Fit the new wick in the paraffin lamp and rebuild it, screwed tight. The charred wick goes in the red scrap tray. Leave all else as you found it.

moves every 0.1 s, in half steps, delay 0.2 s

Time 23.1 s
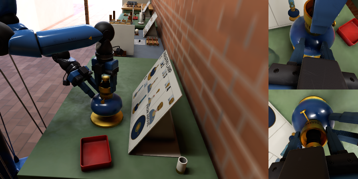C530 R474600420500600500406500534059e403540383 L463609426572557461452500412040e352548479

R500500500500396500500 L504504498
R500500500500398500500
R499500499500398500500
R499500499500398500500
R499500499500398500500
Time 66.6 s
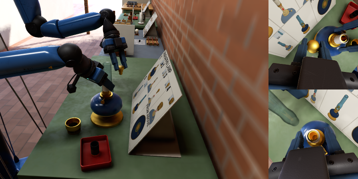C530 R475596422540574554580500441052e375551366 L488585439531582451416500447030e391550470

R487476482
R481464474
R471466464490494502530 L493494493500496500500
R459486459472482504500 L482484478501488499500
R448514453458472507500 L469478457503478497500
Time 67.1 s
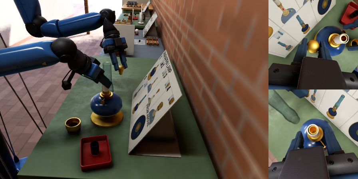C530 R471590418540575553581499441052e372551365 L488585439531582451416500446030e391550470

R436540448452466510500 L453476431501472499500
R429558447451464514500 L447482422499470499500
R427572453451462517500 L454496432497472500500
R432580461455460518500 L470508453496480502500
R444580469460462520500 L490512479
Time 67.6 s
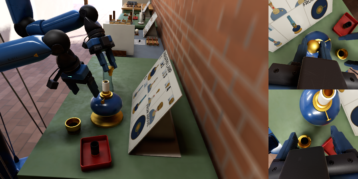C530 R455599405520594528594489469082e368552364 L477580424542582461430502428030e379552468

R457568476467468518500 L500512497499498501500
R470546485476478513500
R483526492486488509500
hold
hold
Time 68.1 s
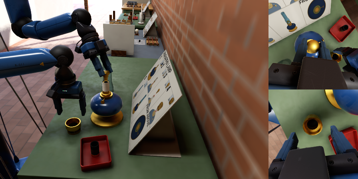C530 R443616398501600501600499500082e369552364 L475582420544582463435500424030e376552469

R499498499500500500500
L500500500
hold
L500502500
L499504499501500501500
L499508499
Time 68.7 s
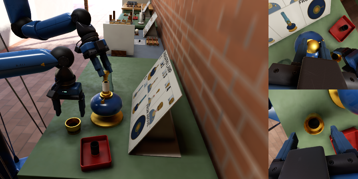C530 R442617398500600499600500501082e370552365 L475582420544582463435500424030e376552469

L500510500
L500510500
L500510500
L500510500
L500510500
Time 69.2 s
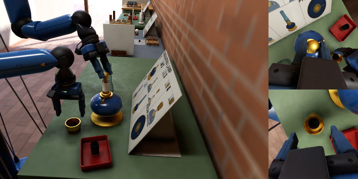C530 R442617398500600500600500501082e370552365 L475584420544582463435500424030e376552469

L500510500
L500510500
L499510501
L499508501
hold
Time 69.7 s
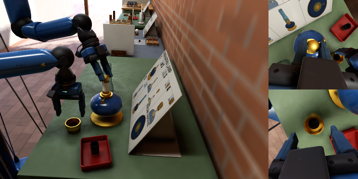C530 R442617398500600500600500501082e370552365 L475587420544582463435500424030e375552469

hold
R500510500 L500502500500500500522
R501522501
R501536501
R501546501
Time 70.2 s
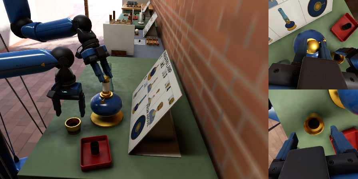C530 R442617398500600500600500501082e370552365 L475588420544582463435500424030e375552469

R500548500
R501544499
R501532499
R500518500
R499508501
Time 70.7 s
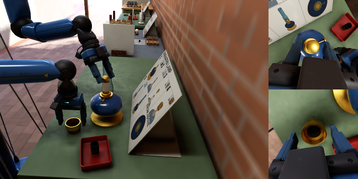C530 R442629398500600499600500501082e372551366 L475589420544582463435500424052e375552469

hold
R500500500
R500500500500500500465
hold
hold
hold
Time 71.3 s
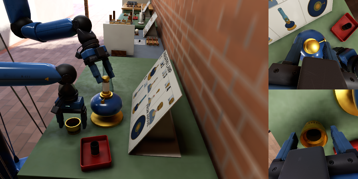C530 R442632398500600499600500501082e373551366 L475589420544582463435500424052e375552469

hold
hold
hold
hold
R500484500 L494490503
R501466499501494499500 L486478509
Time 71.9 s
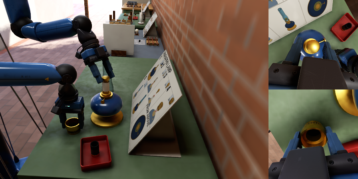C530 R443632398500600500600500501059e373551366 L475589420544582463435500424052e375552469

R505442491503468497500 L479464516
R514422485501442496500 L472458521499498499500
R524406481500432492500 L467478521494494495500
R533398479501430490500 L462510522488488489488
R541394486500432489500 L462546519485482481500
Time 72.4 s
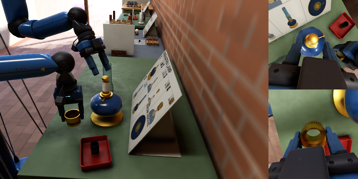C530 R445617396503600501595497530059e370552365 L470581424545581463436500423052e371552471

R549396497498436490500 L464572515484480474500
R554402513496436493500 L469582512484482471500
R559408531494436495500 L478580509487484473500
R559420554493436499500 L485560505491488480500
R557436571492436503500 L490538502493494487500
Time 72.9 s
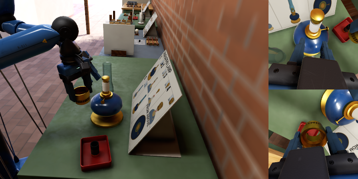C530 R457589395510599504559490581059e376551366 L460597428566564461449500414040e349548479

R552454585492436506500 L496518502
R545468589492436509500
R533486575495440509500
R518500553496448507500
R506508525500468503500
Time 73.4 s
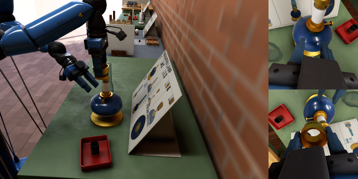C530 R472576416503600501502499600059e400543380 L459604429572557461453500412040e346547482

R502510507
hold
hold
hold
R500500500497500500500
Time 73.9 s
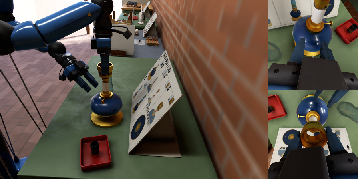C530 R473578421501600501482499598059e405540384 L459604428572557461453500412040e346547482

hold
R499498501500500500500
L500500500
R500502497 L503504497
R501510499 L507508496500498500500
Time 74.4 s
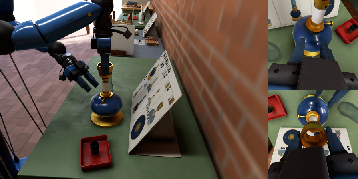C530 R473578421501600500482500598059e405540384 L459604429572557461453500412040e346547482

R500524500 L510512495
R501540501 L514516494
R500552500 L514518494
R500558500500500500500 L513516493
R500556500 L508512494
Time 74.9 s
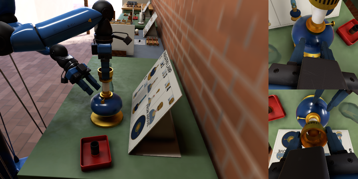C530 R474585421500600500482500598059e404540384 L461607427573557462454500411040e349548481

R499548499 L506508497
R499534499
R500520500
R501512501 L503504500
R501508501
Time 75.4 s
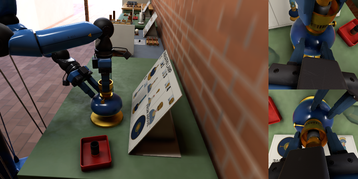C530 R473597421500600500482500598059e403541383 L463609426573557462453500411040e352549480

hold
hold
R503502500500544500500
R503502500500590500500
R501502499501606499500
R501502499501608499500
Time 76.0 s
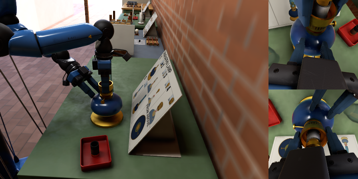C530 R473598421500600500495500600059e403541383 L463609426573557462453500411039e352549480

R501504499500608500500
R501504499499606501500
R501504499500606500500
R499502499500608500500
R499502499500608500500
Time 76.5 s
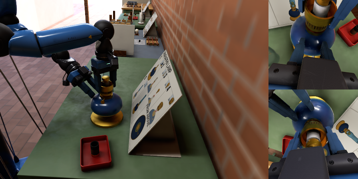C530 R474599421500600500582499558059e403541383 L463609426573557462453500411040e352549480

R499502499500606500500
R499502499501606501500
R499502499501606501500
R499502499500606500500
R497502500501606501500
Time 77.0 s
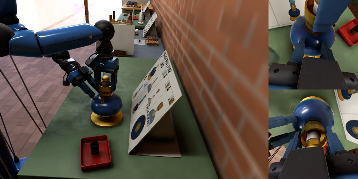C530 R474599421501600500592499461059e403541383 L463609426572557462453500412040e352549480

R497502500501608501500
R497502500501608501500
R497502500501606501500
R497502500501606501500
R497502500503606500500
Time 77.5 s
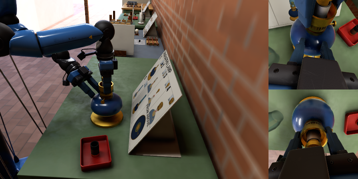C530 R474599421500600500516499401059e403541383 L463609426572557462453500412039e352549480

R496502502501606499500
R496502502501608499500
R496502502503608500500
R497502503503606500500
R497502503503606500500
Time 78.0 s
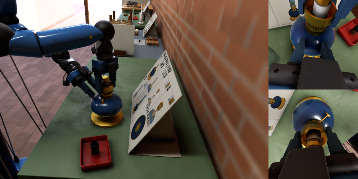C530 R474599420500600499425500434059e403541383 L463609426572557462453500412039e352549480

R497502503501606499500
R499502501501606499500
R499502501501606499500
R499502501501600499511
R499502501500562500500
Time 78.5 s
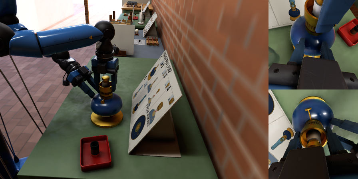C530 R474599420500600500404500528059e403541383 L463609426572557462453500412039e352549480

R499502501500522500500
hold
hold
hold
R503500500500492500500
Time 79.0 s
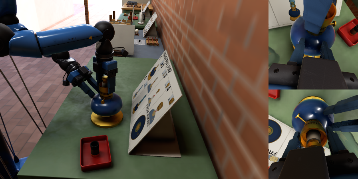C530 R473600421500600500428500570069e403541383 L463609426573557462453500412040e352549480

R503500500500456500500
R503500500500418500500
R500500500500400500500
R500500500500398500500
R501500499500398500500
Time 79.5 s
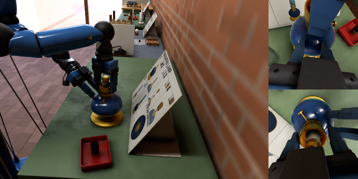C530 R473600421500600500410500543070e403541383 L463609426573557462453500412040e352549480

R501500499500396500500
R501500499500396500500
R500500500500398500500
R501500501500398500500
R503500500500396500500
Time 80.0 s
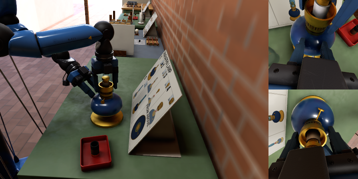C530 R473600421500600500414500449070e403541383 L463609426573557462453500412040e352549480

R501500499500398500500
R501500499500398500500
R500502500499398501500
R500502500499398501500
R500500500500396500500
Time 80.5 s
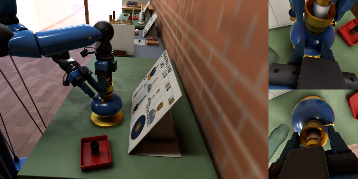C530 R473600421501600500494500400070e403541383 L463609426573557462453500412040e352549480

R503500500500396500500
R503500500500398500500
R501500499500398500500
R501500499500398500500
R501500499500398500500
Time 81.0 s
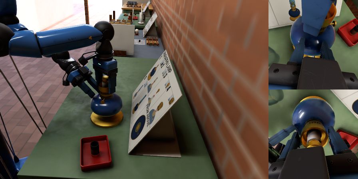C530 R473600421500600500579500439070e403541383 L463609426573557462453500412040e352549480

R500500500500396500500
R500500500500404500500
R501500501500440500500
hold
hold
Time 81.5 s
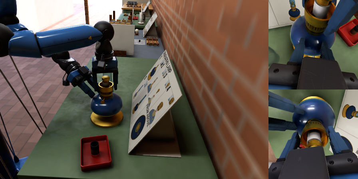C530 R473600421500600500595500530070e403541383 L463609426573557462453500412040e352549480

R501500499500500500477
hold
hold
hold
hold
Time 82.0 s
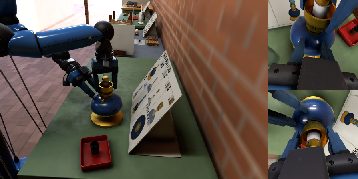C530 R474599421500600500592499539060e403541383 L463609426573557462453500412040e352549480

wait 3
R499502499500544500500
R499502499500586500500
R499502499500600500500
R499502499500602500500
R499502499500602500500
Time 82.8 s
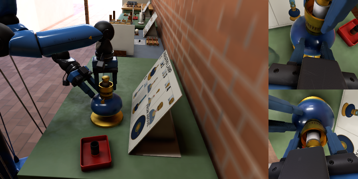C530 R474600421501600500600499508059e403541383 L463609426572557462453500412040e352549480

R499502499500602500500
R497502497500602500500
R496502499501602501500
R496502499501602501500
R496502499501602501500
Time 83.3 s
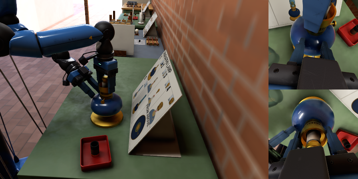C530 R474600421501600500564499423059e403541383 L463609426572557462453500412040e352549480

R497502500501602501500
R496502502501602501500
R496502502501602501500
R496502502501602501500
R496502502503602500500
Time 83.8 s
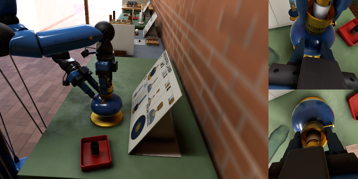C530 R474600421500600499475500403059e403541383 L463609426572557462453500412039e352549480

R496502502503602500500
R496502502501602499500
R497502503500600500500
R497502503501586499500
R497502503501572499500
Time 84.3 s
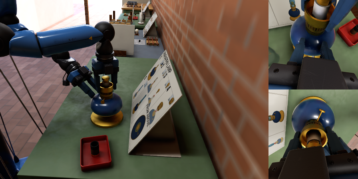C530 R474600420500600499406500465059e403541383 L463609426572557462453500412039e352549480

R497502503500560500500
R497502503500548500500
R499502501501528499500
hold
R499502501500502500500
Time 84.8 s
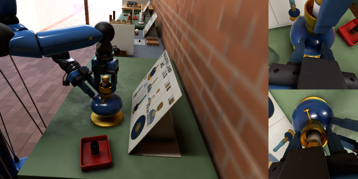C530 R474600420500600499404500528059e403541383 L463609426572557462453500412039e352549480

hold
hold
R499502501500514500500
R499502501500526500500
R499502501500518500500
hold
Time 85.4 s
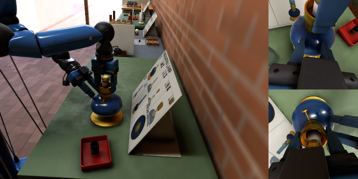C530 R474600420500600500407500536059e403541383 L463609426572557462453500412040e352549480

R500502503500502500500
hold
hold
R499502501500514500500
R499502501500524500500
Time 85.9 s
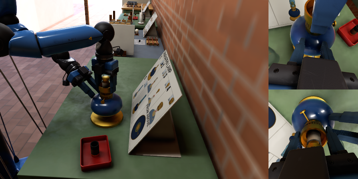C530 R474600420500600500410500544059e403541383 L463609426573557462453500412039e352549480

R499502501500518500500
hold
R500502503500502500500
hold
R500502503500504500500
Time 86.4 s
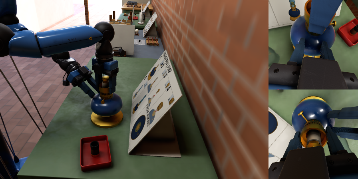C530 R474600420500600500416500554059e403541383 L463609426572557462453500412039e352549480

R499502501500514500500
R499502501500524500500
R500502503500518500500
hold
hold
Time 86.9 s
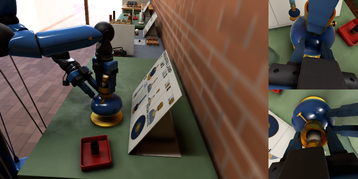C530 R474600420500600500421500562059e403541383 L463609426572557462453500412040e352549480

R500502503500508500500
R500502503500514500500
R499502501500512500500
hold
hold
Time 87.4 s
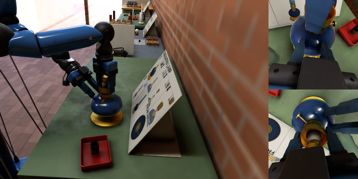C530 R474600420500600500426500568059e403541383 L463609426573557462453500412039e352549480

R500502503500514500500
R500502503500526500500
R500502503500520500500
hold
hold
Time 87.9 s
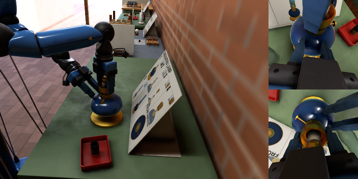C530 R474600421500600500434500575059e403541383 L463609426573557462453500412039e352549480

R501500501500500500500
hold
hold
hold
R500500500
hold
hold
hold
R500500500500500500511
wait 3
R503500500
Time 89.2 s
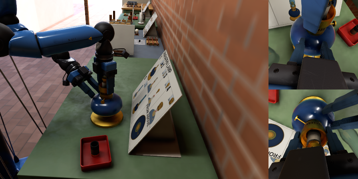C530 R473600421500600500436500577062e403541383 L463609426572557462453500412040e352549480

R503500500500474500500
R501502501500432500500
R500502503500406500500
R499502501500398500500
R500500500500396500500
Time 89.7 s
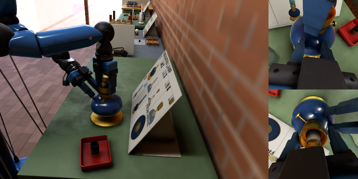C530 R473600421500600500420500560070e403541383 L463609426572557462453500412040e352549480

R501500499500396500500
R503500500500396500500
R503500500500398500500
R501500499500424500500
R501500499500466500500
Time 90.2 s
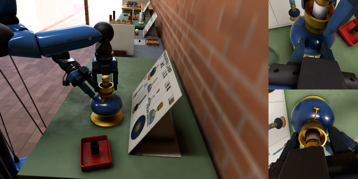C530 R473600421501600500406501467070e403541383 L463609426573557462453500412040e352549480

hold
R501500501499500501477
hold
hold
hold
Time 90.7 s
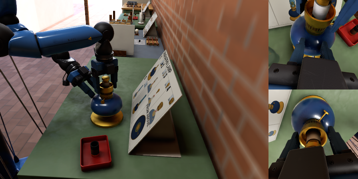C530 R473600421500600500423500437070e403541383 L463609426573557462453500412039e352549480

hold
hold
hold
R501500499501506499500
R501500499501512499500
